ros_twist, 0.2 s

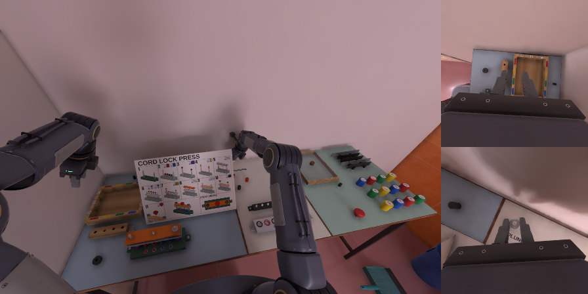R 725 -215 63, 32 18 -93, 50 -87 0, 21. L 481 396 305, 0 47 -88, 100 0 0, 30. Base. Camera 58 -15 735, 76 -14 -64, -18 -98 0

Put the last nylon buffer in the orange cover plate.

right_twist: {linear: {x: -0.134, y: -0.041, z: 0.183}, angular: {x: 0.00, y: 0.00, z: 0.00}}
right_gripper: {position: 0.000}
left_twist: {linear: {x: 0.000, y: 0.000, z: 0.000}, angular: {x: 0.00, y: 0.00, z: 0.00}}
left_gripper: {position: 0.030}
cmd_vel: {linear: {x: 0.000, y: 0.000}, angular: {z: 0.00}}
